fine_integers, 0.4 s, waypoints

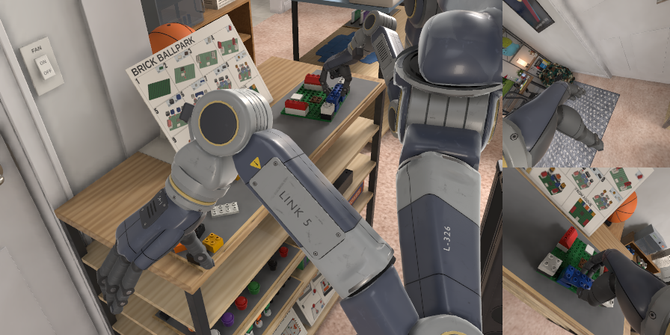R 310 -525 59, 0 -1 -100, 98 -18 0, 26, tips 15 25 124, 24 66 125, 6 66 125, -11 43 56, -22 41 51. L 401 411 296, 0 0 -100, -82 -57 0, 96, tips 15 12 123, 21 -106 124, 4 -106 125, -13 -107 122, -28 -104 102. Base. Camera 144 747 755, 27 -75 -60, -96 -28 -9
31008,-52507,5911,24131,20063,-108,2598,1487,2501,12414,2388,6578,12521,568,6619,12524,-1054,4257,5616,-2189,4138,5121,40127,41103,29593,-27785,14643,-50,9600,1507,1198,12309,2109,-10566,12424,400,-10619,12530,-1253,-10691,12154,-2813,-10437,10222,0,0,0

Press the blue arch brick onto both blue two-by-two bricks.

31013,-52475,5992,24159,20199,-10,2950,1485,2294,12427,2384,6873,12541,573,6895,12537,-1076,4283,5583,-2111,4062,5185,40163,41031,29609,-27785,14643,-35,9600,1507,1198,12309,2109,-10565,12424,400,-10619,12530,-1253,-10691,12154,-2813,-10437,10222,4,3,1
